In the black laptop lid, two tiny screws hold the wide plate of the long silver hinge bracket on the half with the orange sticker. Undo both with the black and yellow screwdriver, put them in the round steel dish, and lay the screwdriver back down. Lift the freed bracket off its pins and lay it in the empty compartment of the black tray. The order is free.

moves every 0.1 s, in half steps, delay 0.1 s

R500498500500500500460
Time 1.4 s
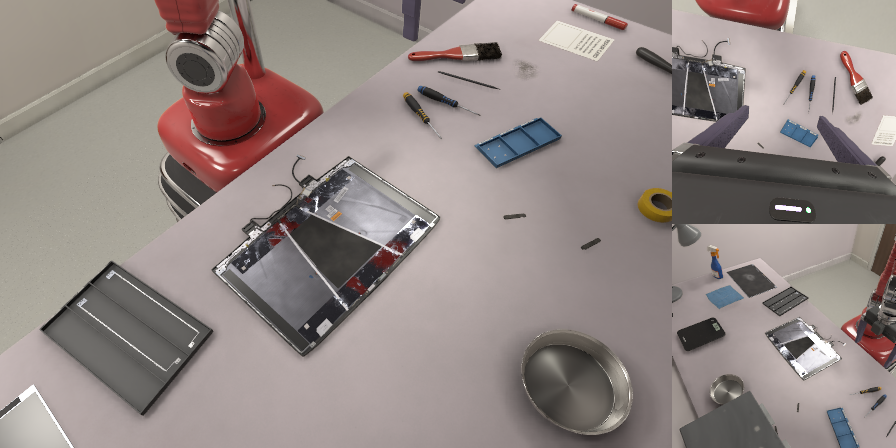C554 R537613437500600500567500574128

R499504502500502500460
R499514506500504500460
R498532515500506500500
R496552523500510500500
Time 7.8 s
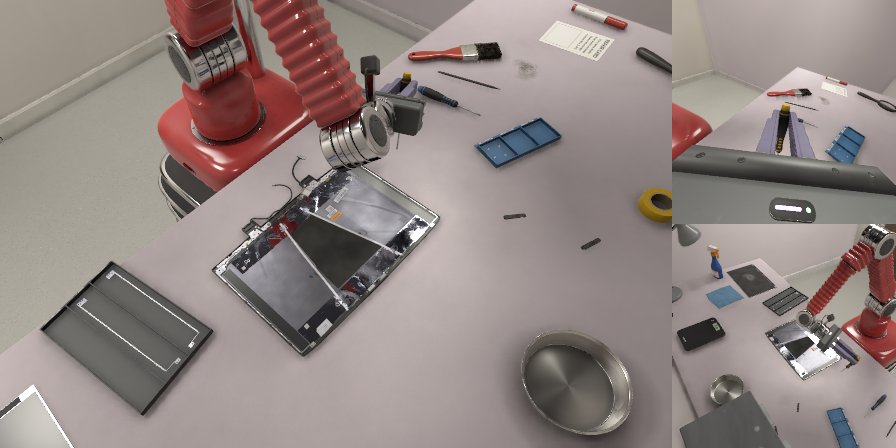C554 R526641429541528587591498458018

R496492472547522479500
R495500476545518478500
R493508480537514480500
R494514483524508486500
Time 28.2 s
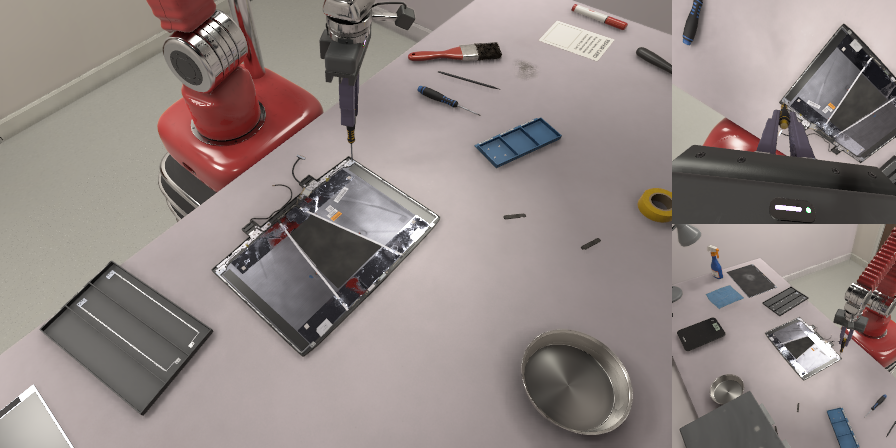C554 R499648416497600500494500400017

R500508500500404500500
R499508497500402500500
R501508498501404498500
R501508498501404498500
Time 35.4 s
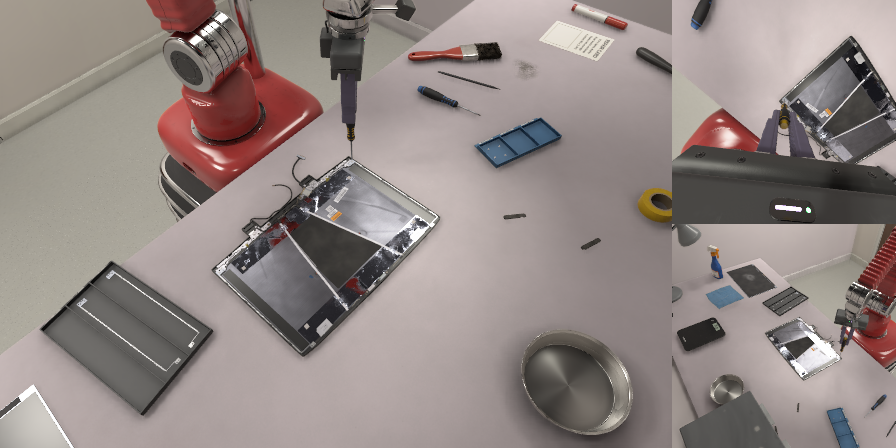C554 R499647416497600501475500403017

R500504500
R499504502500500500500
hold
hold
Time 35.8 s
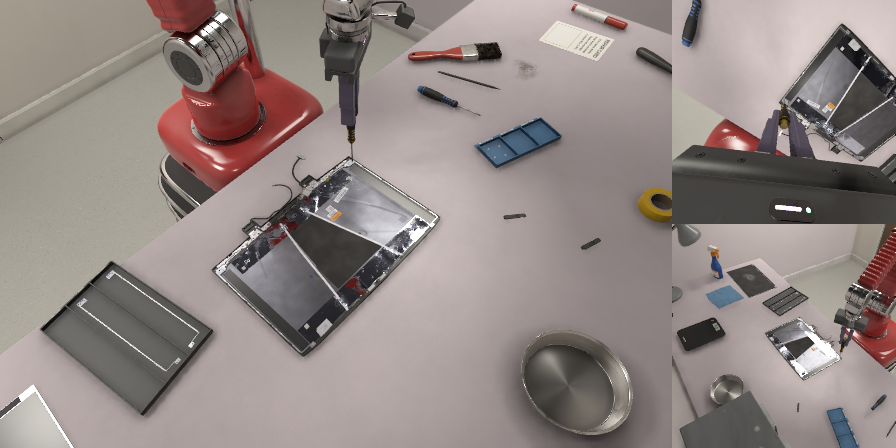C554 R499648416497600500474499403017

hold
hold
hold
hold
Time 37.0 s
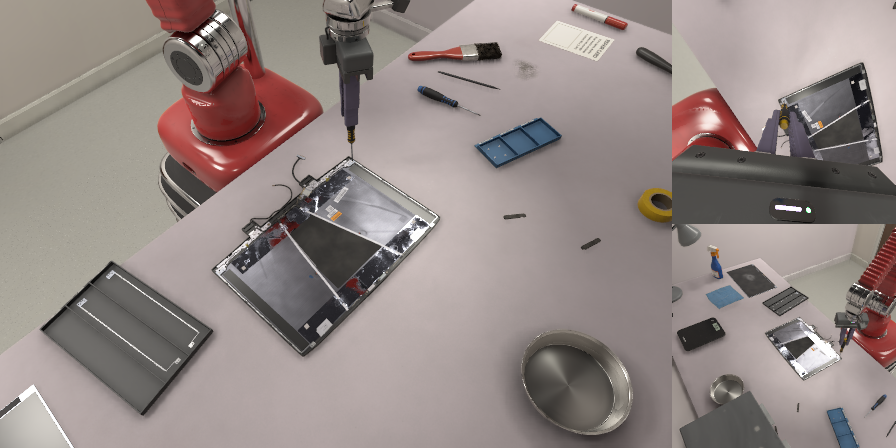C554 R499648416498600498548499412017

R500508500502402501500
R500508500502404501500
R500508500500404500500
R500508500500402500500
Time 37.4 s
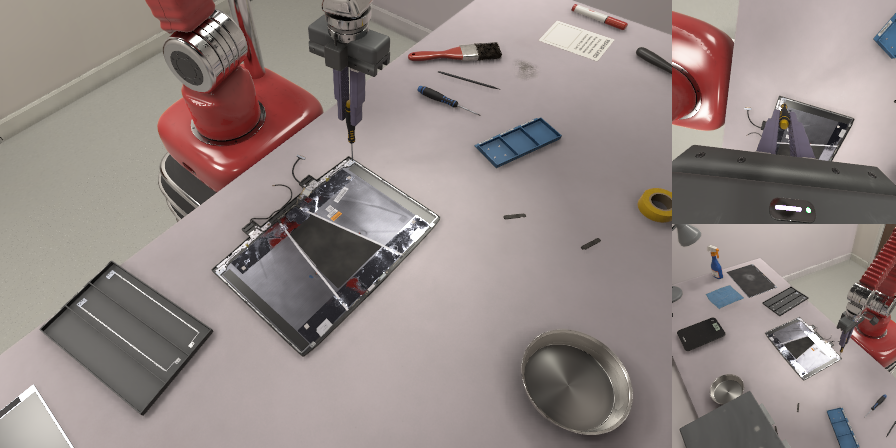C554 R499648416499600497590499457017

R502508501502404501500
R502508501502406501500
R501508503502408501500
R501508503501408498500
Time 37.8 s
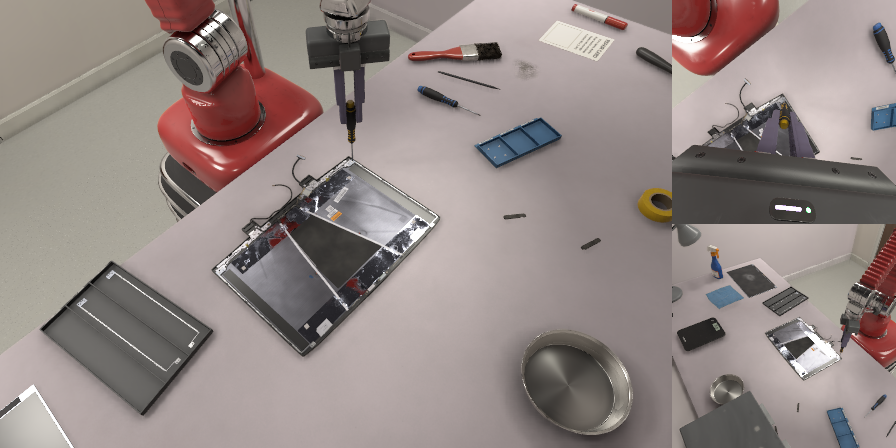C554 R500648416501600497597500525017

R501508503503408499500
R501508503502408501500
R501508503500408500500
R500508504501406498500
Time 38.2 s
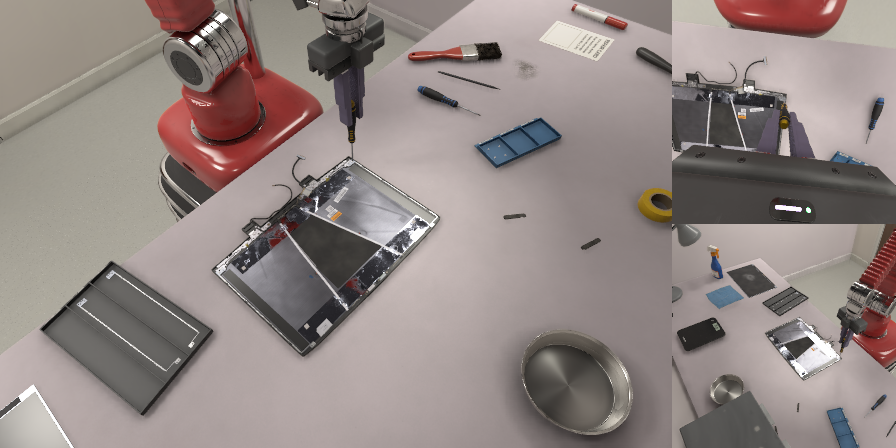C554 R500648416503600498559500580017

R498508503502406501500
R498508503502408501500
R498508503502408501500
R498508503500406500500
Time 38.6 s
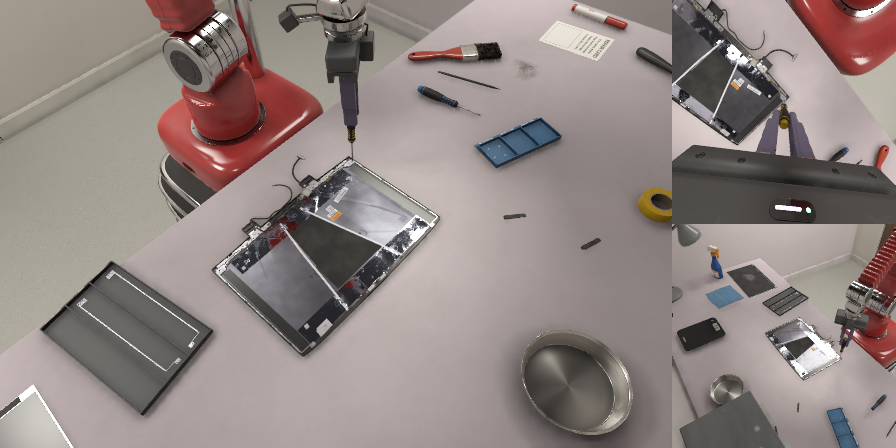C554 R500648417503600500495500600017

R498508503502406501500
R499508502502408501500
R496508502502406501500
R496508502500404500500
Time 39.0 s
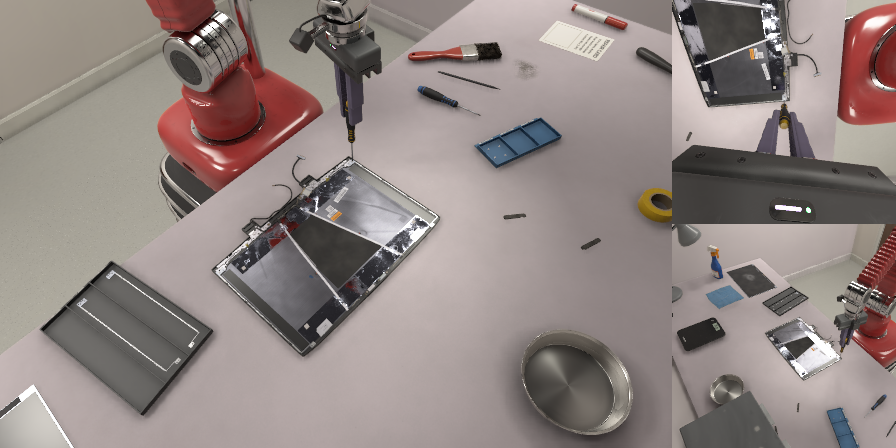C554 R500648417502600502432500574017

R496508502500404500500
R497508501500404500500
R497508501500404500500
R497508501500402500500
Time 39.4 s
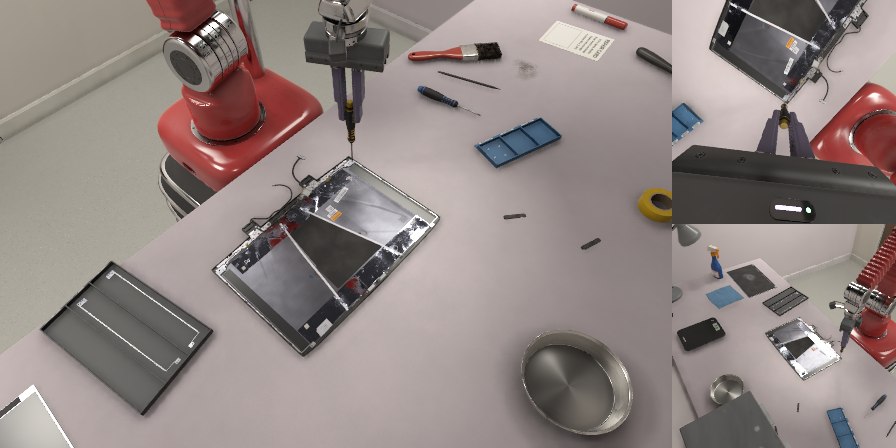C554 R500648417500600503400500503017

R497508501500398500500
R496508500502398501500
R496508500502400501500
R496508500500426500500
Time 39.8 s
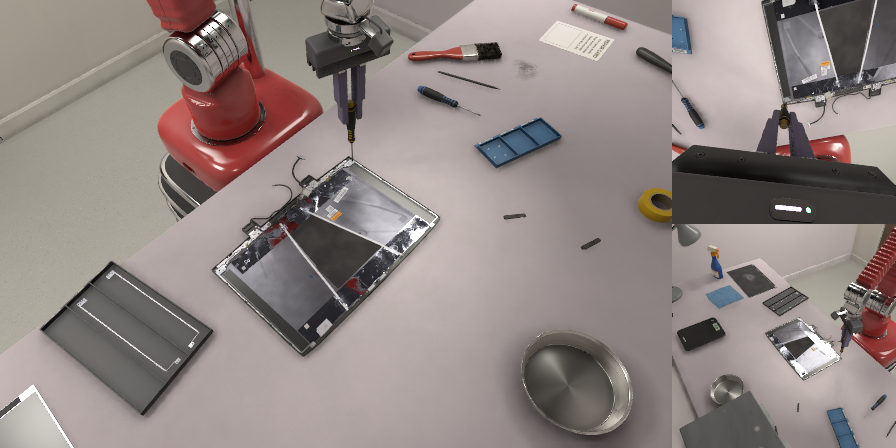C554 R499648417498600503419500441017

R497508501499464502500
hold
hold
hold
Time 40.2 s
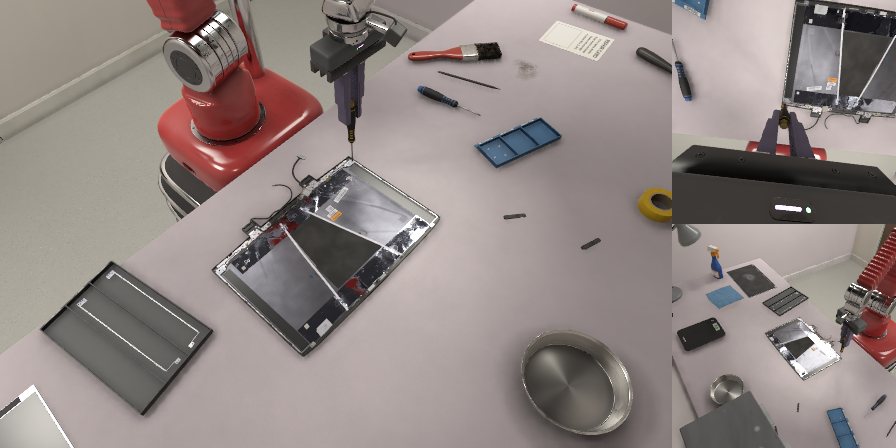C554 R499648417498600502429500430017

hold
hold
R497496501
R497486501500506500500
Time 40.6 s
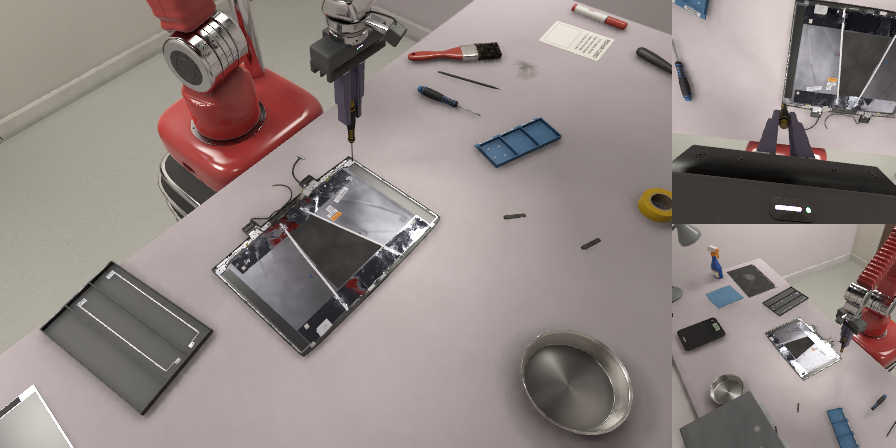C554 R499648417498600502429500430017

R500484500500540500500
R502490501500578500500
R502494501500596500500
R502496501500598500500
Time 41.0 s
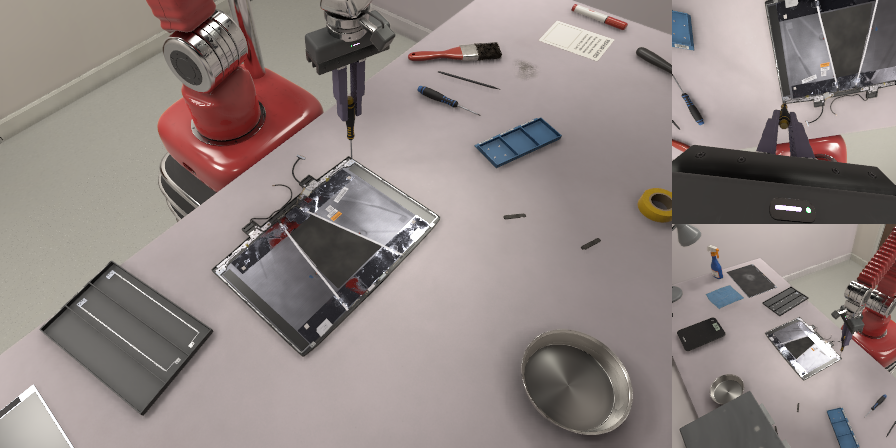C554 R499646417499600503402500480017

R502498501500598500500
R502498501500596500500
R503498499500596500500
R501498498499594502500
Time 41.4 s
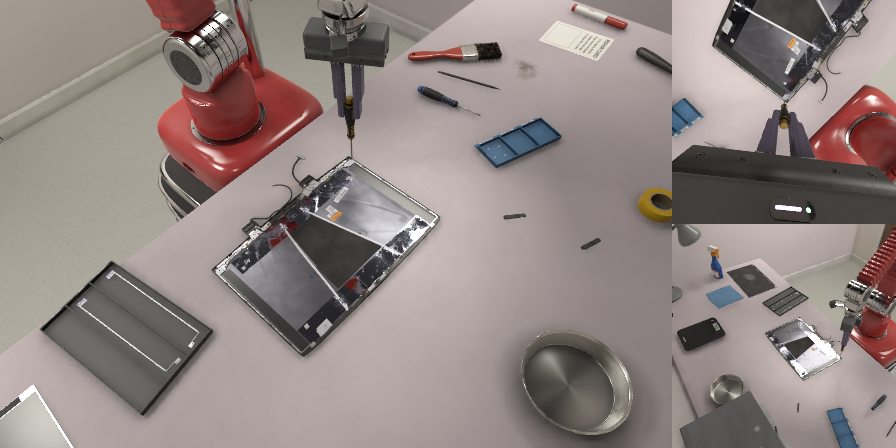C554 R500646417501600503409500542017

R500498500499594502500
R502498501500594500500
R501498498500592500500
R501498498500590500500
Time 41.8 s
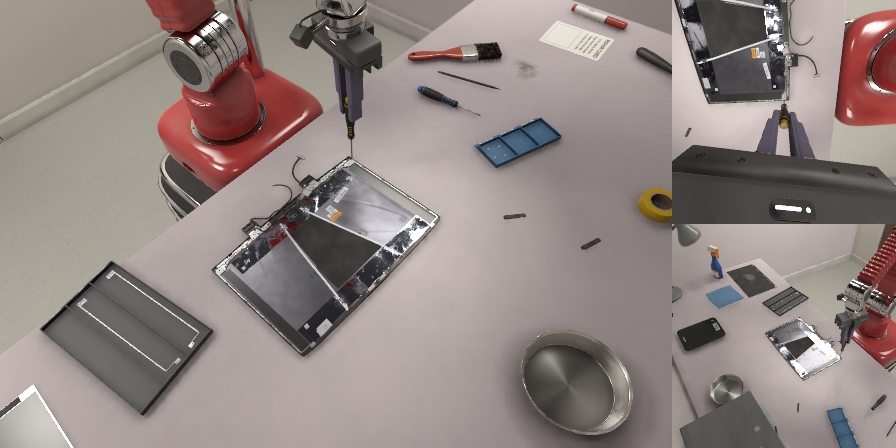C554 R500646417503600502458499591017

R501498498498590499500
R501496498500592500500
R498496499500592500500
R498498499500590500500
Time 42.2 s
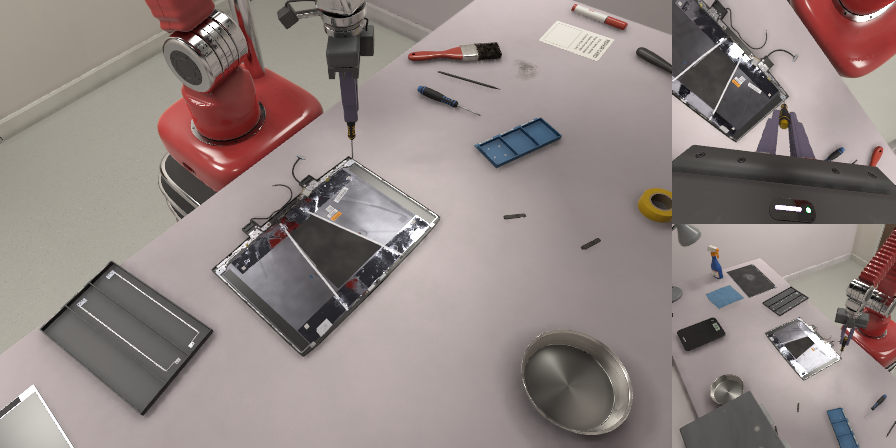C554 R500646416503600500525499597017

R498498499500590500500
R501498498500590500500
R501498498500590500500
R498498499500592500500
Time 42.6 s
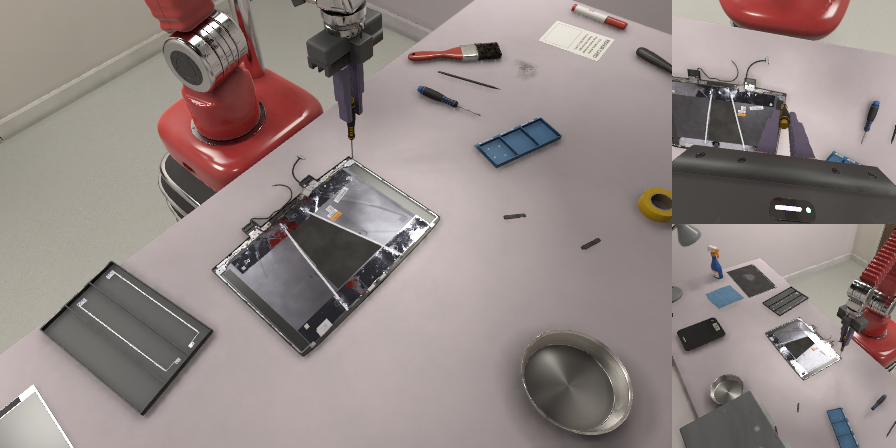C554 R500646416502600498585499552017

R498496499500592500500
R498496499500590500500
R498498499500590500500
R497498501500592500500
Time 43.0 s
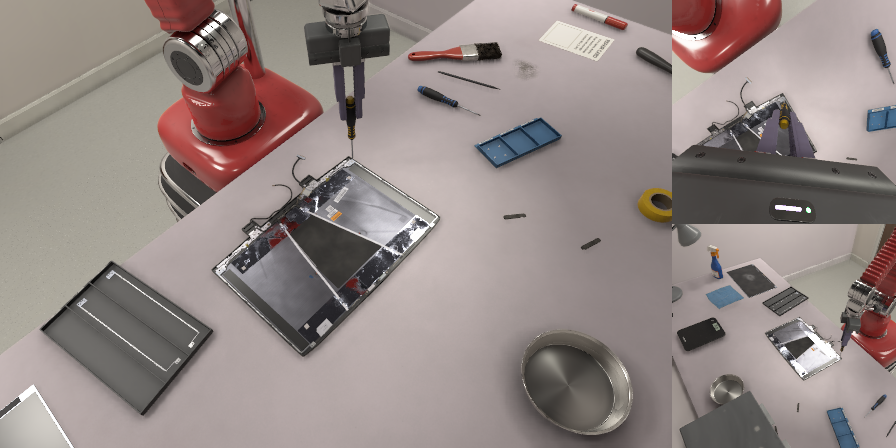C554 R500646416500600497600500495017

R497498501500594500500
R497498501500594500500
R497498501500596500500
R499498502500596500500
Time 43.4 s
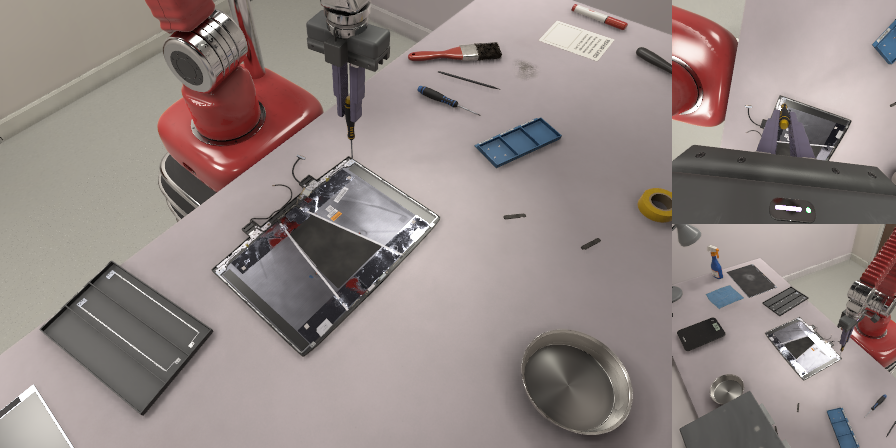C554 R499646416498600498572500431017

R499500502500594500500
R499500502497594501500
R499500502497596501500
R499502502500598500500
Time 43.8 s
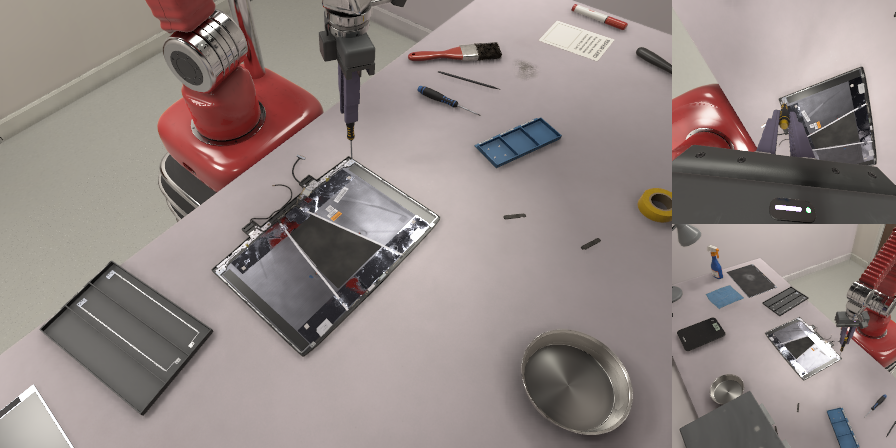C554 R499646416497600499509499400017

R500504500501576498500
R500504500500538500500
R499504502
R500504500
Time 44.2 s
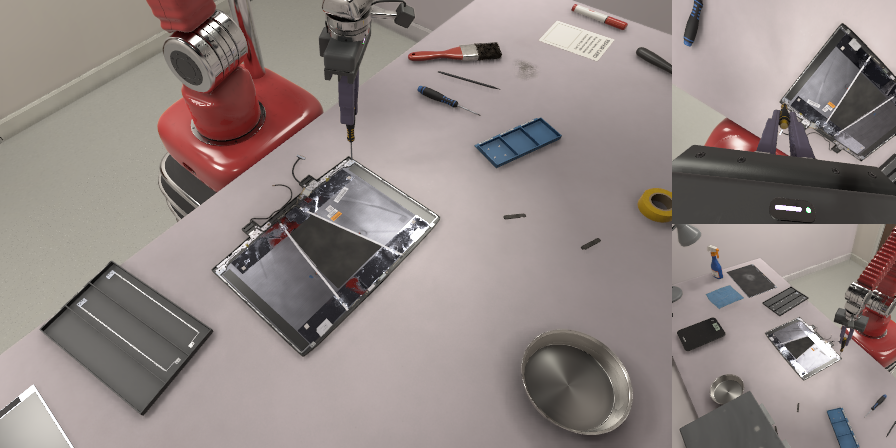C554 R499648417497600501474500404017

R500502500
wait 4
R500500500
hold
R500502500
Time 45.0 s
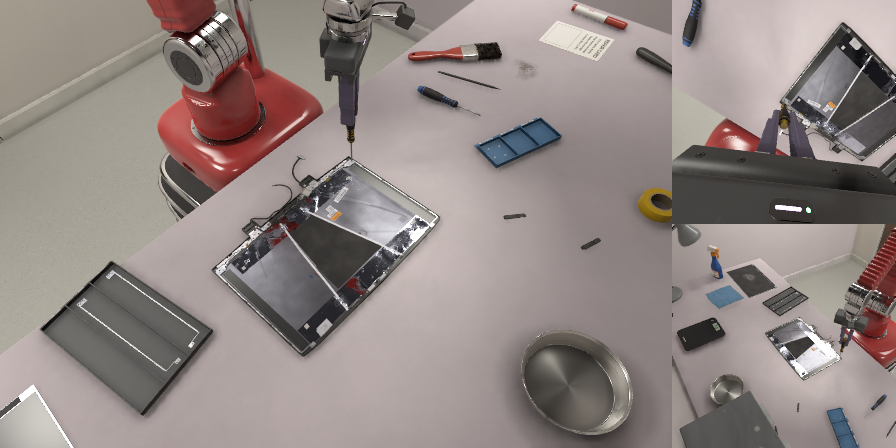C554 R499648417497600501474500404017

R500502500498492499500
R500504500500458500500
R501502498500422500500
R499502497500404500500
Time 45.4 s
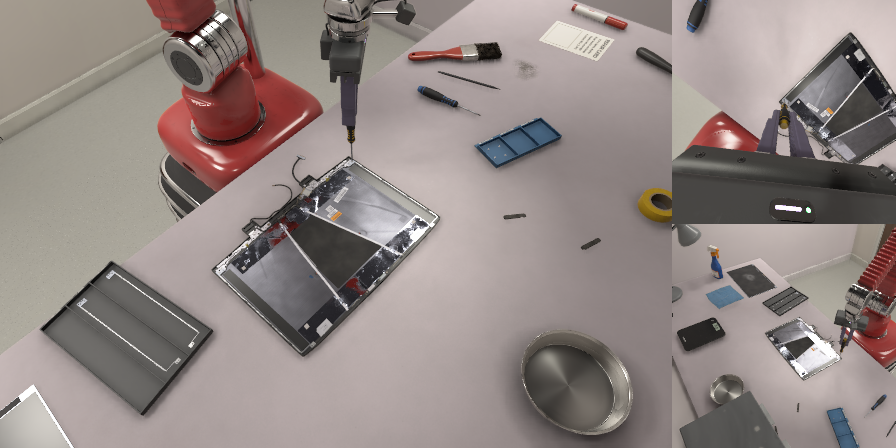C554 R499648416496600500503500400017

R499502497500402500500
R501502498500404500500
R501502498500404500500
R501502498500404500500
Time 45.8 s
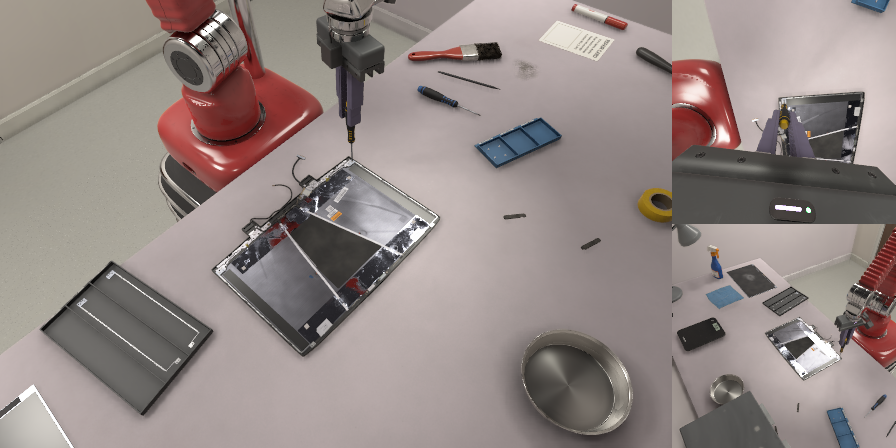C554 R499648416497600498568500427017

R501502498501404498500
R501502498501404498500
R502502501500404500500
R502502501498406499500
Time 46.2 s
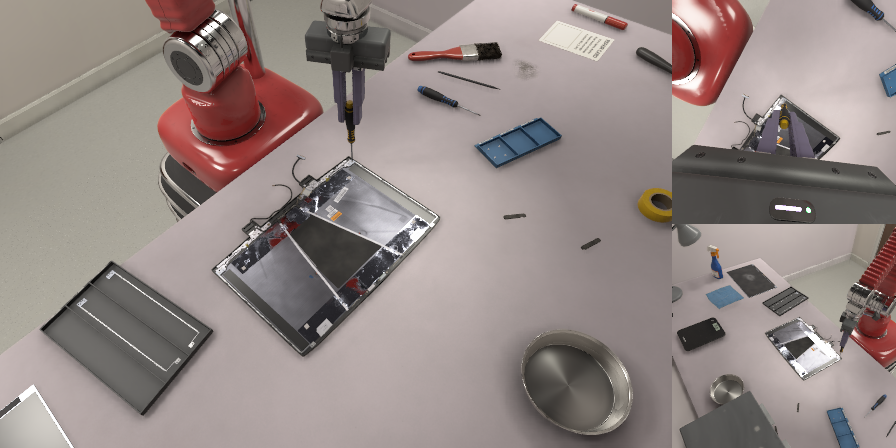C554 R500648416499600497599500489017

R502502501501408498500
R502502501501408498500
R502502501500408500500
R502502501500408500500
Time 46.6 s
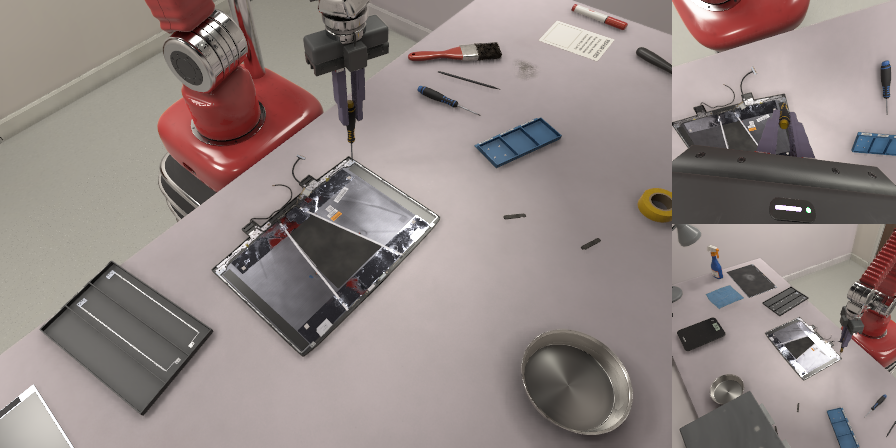C554 R500648416502600497579500562017

R502502501501408498500
R501502503501406498500
R501502503500406500500
R501502503500408500500
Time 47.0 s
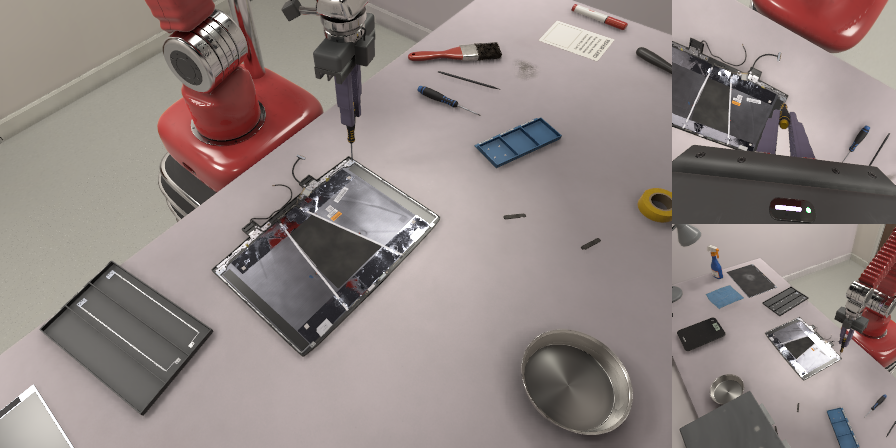C554 R500648416503600499530500595017

R501502503501408498500
R501502503501408498500
R501502503500408500500
R501502503502408501500
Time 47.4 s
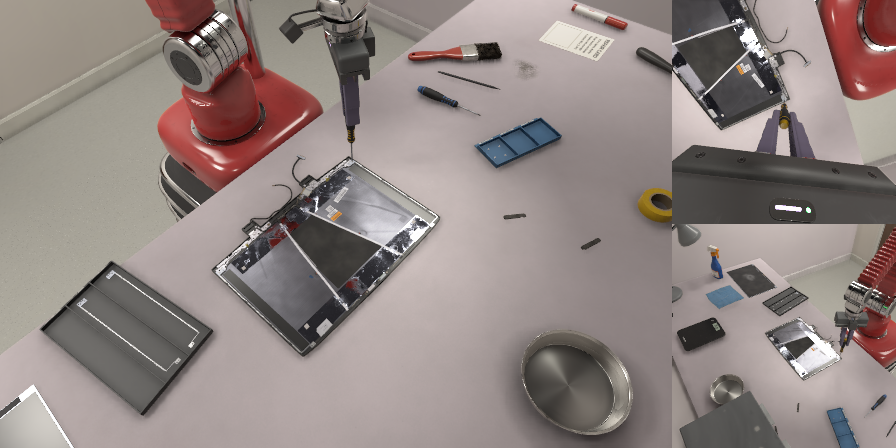C554 R500648417503600501463500593017

R499502502503406499500
R498502503503404499500
R498502503501404498500
R498502503501404498500
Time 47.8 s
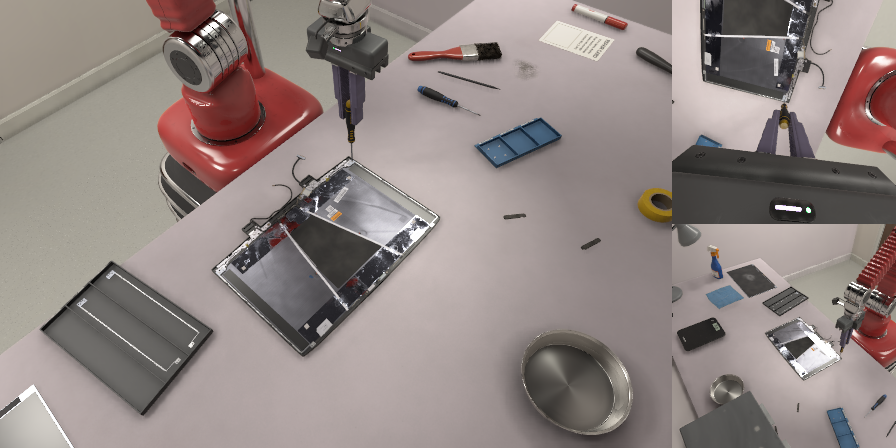C554 R500648417501600502412500547017

R497502501503404499500
R497502501502402501500
R497502501502400501500
R497502501500400500500
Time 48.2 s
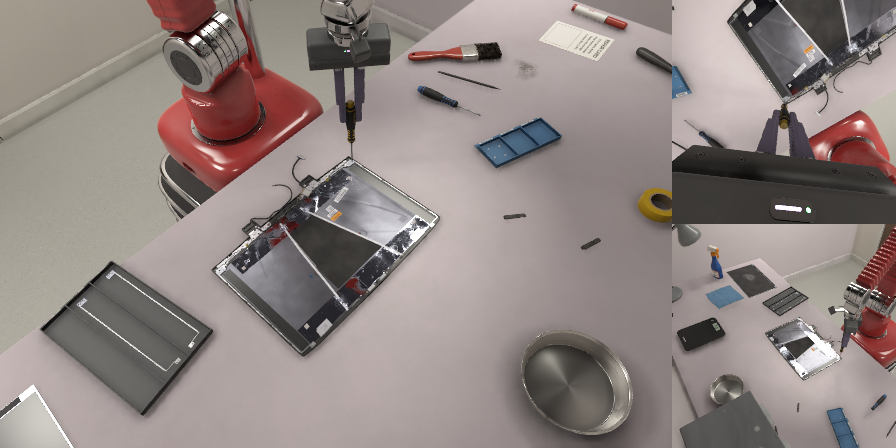C554 R499648417498600503405499467017

R497502501501400498500
R497502501500420500500
R498502499502460501500
hold
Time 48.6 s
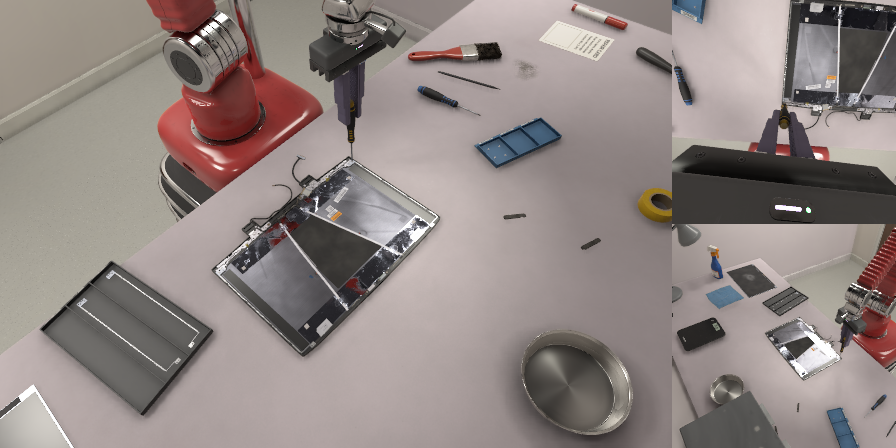C554 R499648417497600502429500430017

hold
R499502502
hold
hold
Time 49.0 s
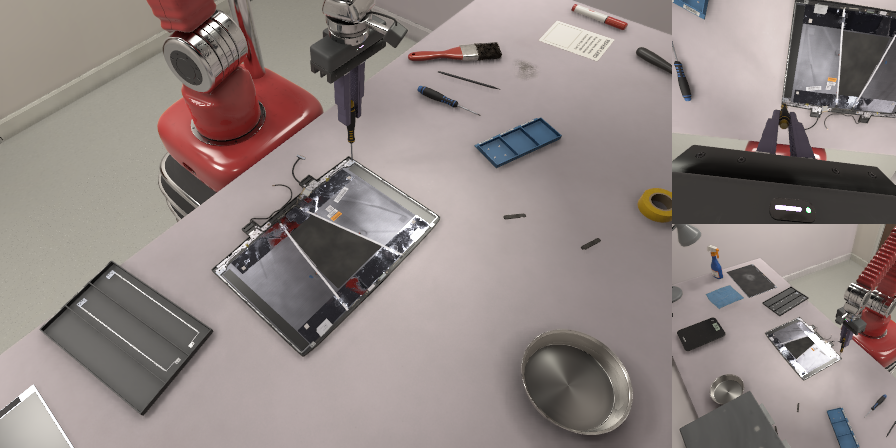C554 R499648417497600502429500430017

hold
R499492502
R499484502500506500500
R500486500500540500500
